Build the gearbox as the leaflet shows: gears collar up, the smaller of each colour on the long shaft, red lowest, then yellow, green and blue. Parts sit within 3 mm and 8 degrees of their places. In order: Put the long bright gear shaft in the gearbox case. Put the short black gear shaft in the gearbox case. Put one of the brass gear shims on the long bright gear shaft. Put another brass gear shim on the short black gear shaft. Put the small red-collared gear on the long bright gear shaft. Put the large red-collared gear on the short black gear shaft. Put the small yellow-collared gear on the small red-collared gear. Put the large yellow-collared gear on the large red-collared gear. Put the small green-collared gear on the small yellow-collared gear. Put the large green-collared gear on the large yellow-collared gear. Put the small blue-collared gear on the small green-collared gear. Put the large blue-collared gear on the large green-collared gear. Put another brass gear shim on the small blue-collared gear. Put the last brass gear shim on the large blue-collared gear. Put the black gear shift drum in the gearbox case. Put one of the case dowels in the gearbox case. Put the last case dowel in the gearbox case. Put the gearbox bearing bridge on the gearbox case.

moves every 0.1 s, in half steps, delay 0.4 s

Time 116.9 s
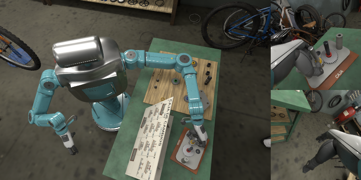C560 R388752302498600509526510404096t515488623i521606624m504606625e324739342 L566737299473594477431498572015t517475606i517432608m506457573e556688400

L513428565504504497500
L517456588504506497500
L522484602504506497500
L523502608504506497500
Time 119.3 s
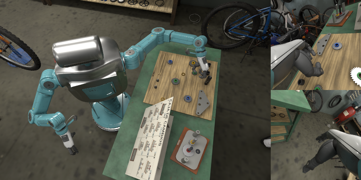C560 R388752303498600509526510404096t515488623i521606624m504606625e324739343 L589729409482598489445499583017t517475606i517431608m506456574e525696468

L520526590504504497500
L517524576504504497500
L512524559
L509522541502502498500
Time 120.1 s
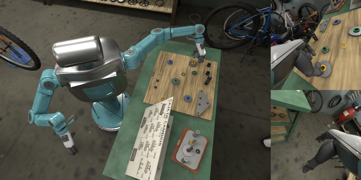C560 R388752302498600509526510404096t515488623i521606624m504606625e324739343 L597740448485599492450500587017t517475606i517431608m506456574e525698468

hold
L498508498
L493524497
L493536497
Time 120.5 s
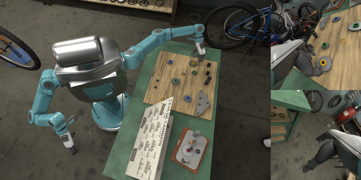C560 R388752302498600509526510404096t515488623i521606624m504606625e324739343 L598742451486599492451500587017t517475606i517431608m506456574e526698467

L495542497
L495538497
L498530498
L500518500
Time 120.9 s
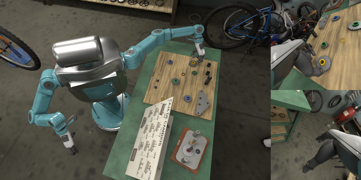C560 R388752302498600509526510404096t515488623i521606624m504606625e324739343 L597744451486599493451500587017t517475606i517431608m506456574e526699467

hold
hold
Lt500497500i500503500
Lt501495500i501505500
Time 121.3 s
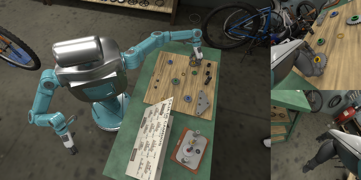C560 R388752302498600509526510404096t515488623i521606624m504606625e324739343 L596752450486599493451500587017t517475606i517431608m506456574e525703467

Li501505500
Li500505500
Li500505500
Lt499503500i500501500
Lt500496497i501506496m500500499
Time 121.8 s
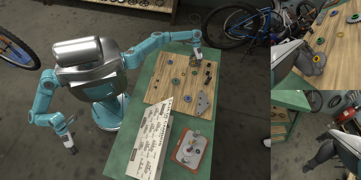C560 R388752302498600509526510404096t515488623i521606624m504606625e324739343 L597753450486599493451500587013t517473606i517433608m506456574e525704467

Lt501488494i503512492m500500497
Lt502482492i504517490
L500496500m500500497
L500492500t502482491i504519490m500500497
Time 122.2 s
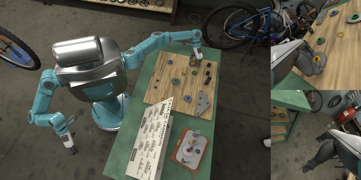C560 R388752302498600509526510404096t515488623i521606624m504606625e324739343 L597753450486599493451500587010t517472606i518437608m507456574e525704467

L500486500m500500497
L500480500m500500497
L500476500
L500474500t502481489m500500497
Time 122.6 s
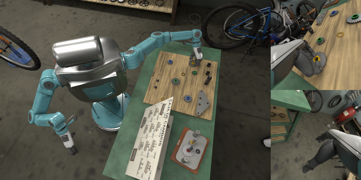C560 R388752302498600509526510404096t515488623i521606624m504606625e324739343 L597753450486599493451499587008t518470607i518438608m507456570e525704467

L500482500
Lm500500497
hold
hold
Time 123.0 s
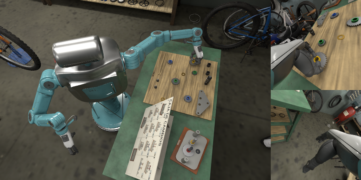C560 R388752302498600509526510404096t515488623i521606624m504606625e324739343 L597749450486599493451500587008t518471608i518439608m507456567e525702467

L497484482m500499499
L493470461500498500500
L487464435500494500500
L481466414500492500500
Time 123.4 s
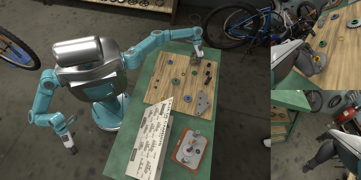C560 R388752302498600509526510404096t515488623i521606624m504606625e324739343 L597747450486599493451500587008t518470608i518439608m507456564e525701468

L479470400500494500500
L480472396500494502500
L480474394500492502500
L478476394500492500500
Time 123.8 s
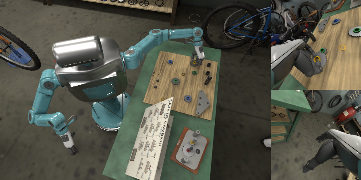C560 R388752303498600509526510404096t515488623i521606624m504606625e324739343 L595741440486599493448499586008t518470608i518439608m507455563e522700470

L478476394498492500500
L480476394498492502500e528490483
L480476394498492502500
L480476394500494500500
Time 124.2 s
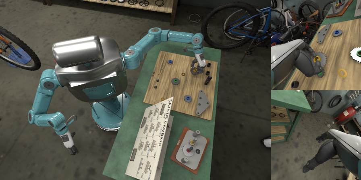C560 R388752302498600509526510404096t515488623i521606624m504606625e324739343 L590736418486599493444498583008t518470608i518439608m507455563e521698471

L478476394500494500500
L478476394500492500500e548482459
L480476394498492500500e550484451
L480476394498492500500e551484444
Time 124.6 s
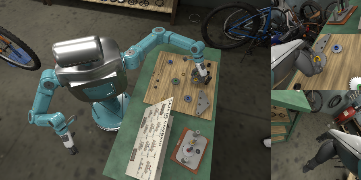C560 R388752302498600509526510404096t515488623i521606624m504606625e324739343 L586731395486599492439498579008t518470608i518439608m507455563e526695468

L478476394500492502500e554482434
L478476396500492502500e551482430
L480476396500492500500e549484420
L480476394500492500500t501481488i504518489
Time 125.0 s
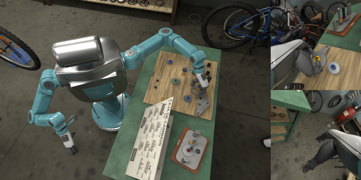C560 R388752303498600509526510404096t515488623i521606624m504606625e324739343 L581726372486599492435497576008t518470608i518439608m507455563e537691459

L480476394500494500500
L480476394500494500500
L480476394500492500500
L478476394500492500500
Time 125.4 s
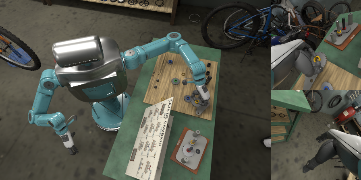C560 R388752303498600509526510404096t515488623i521606624m504606625e324739343 L576721350486599491431496572008t518470608i518439608m507455563e548687443

L478476394498492500500
L478476396498492500500
L480478398500494500500
L481480400500494500500e487480399
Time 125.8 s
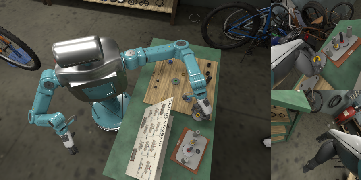C560 R388752303497600509526510404096t515488623i521606624m504606625e324739343 L572716327485599491427495568008t518470607i518438609m507455563e555683422

L481486412500494500500e481480416
L485490427498494498500
L491498449
L494504465500498500500
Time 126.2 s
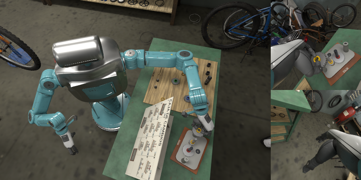C560 R388752302497600509526510404096t515488623i521606624m504606625e324739343 L567712304485598491424494565008t518470607i518438609m507455563e556681399

L497504482
hold
hold
hold
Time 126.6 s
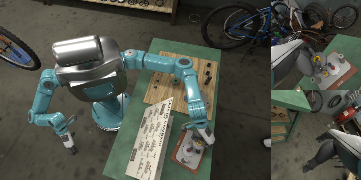C560 R388752302498600509526510404096t515488623i521606624m504606625e324739343 L564710290485598490422495562008t518470607i518438609m507455563e552678383

hold
L494514499498500498500
L489530498
L486542498498500498500
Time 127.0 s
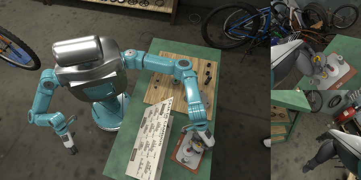C560 R388752302498600509526510404096t515488623i521606624m504606625e324739343 L564711289485598490422494562008t518470607i518438609m507455563e551678381

L484546499
L486546498498500500500
L490542500498500500500
L496532499
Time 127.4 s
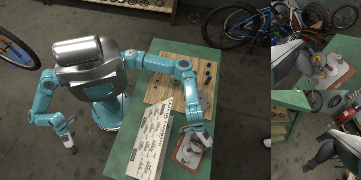C560 R388752302498600509526510404096t515488623i521606624m504606625e324739343 L563715289486598489421496562008t518470607i518438609m507455563e551679382

L500522500
L500508500
hold
hold
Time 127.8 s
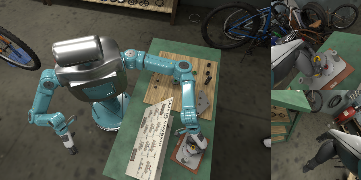C560 R388752302498600509526510404096t515488623i521606624m504606625e324739343 L560725288486598488422497562008t518470607i518438609m507455563e552683383

L500514500
L500528500e502502500
L498540500
L498542500
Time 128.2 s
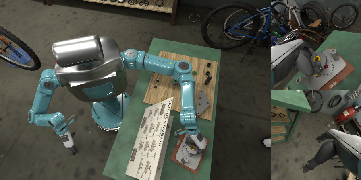C560 R388752302498600509526510404096t515488623i521606624m504606625e324739343 L560727288486598488422497562008t518470607i518438609m507455563e552684383

L500542500
L500542502
L500534500
L500524500
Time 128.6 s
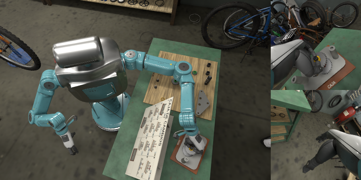C560 R388752302498600509526510404096t515488623i521606624m504606625e324739342 L560733288486598488422497562008t518470607i518438609m507455563e552685383

L500510500
hold
hold
L500500500t500490494i502510495
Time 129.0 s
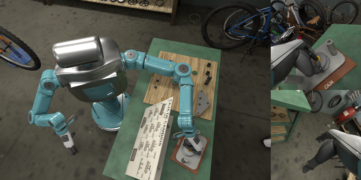C560 R388752302498600509526510404096t515488623i521606624m504606625e324739342 L560742288486598488422497562008t518470607i518438609m507455563e552688383

Lt500499500i500501500
Lt500501500i500499500
Lt500502500i500498500
Lt500503500i500498500
Lt500503500i500497500
Lt499505500i499495499m500501504
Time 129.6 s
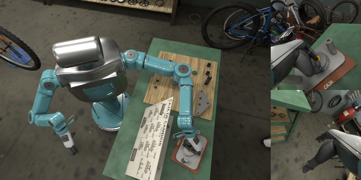C560 R388752303498600509526510404096t515488623i521606624m504606625e324739342 L560742288486598487422497562008t518470608i518438609m507455563e552689383

Lt499502499m500502507
Lt500500499m500502507
Lm500500506
Lm500499504
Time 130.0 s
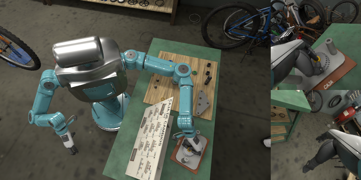C560 R388752302498600509526510404096t515488623i521606624m504606625e324739342 L560742288486598488422497562013t518474608i518435609m507455563e552689383

Lm500499503
L500490500
L500472500
L500450500
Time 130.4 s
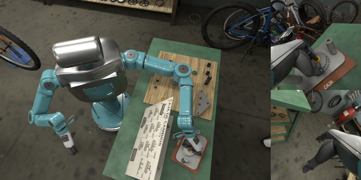C560 R388752302498600509526510404096t515488623i521606624m504606625e324739342 L560742288486598488422497562015t517475607i517431608m507457572e552689383

L498432500
L502422512t500501500i500499500
L508422533500504498500e510470533
L517438562500506498500e515476564
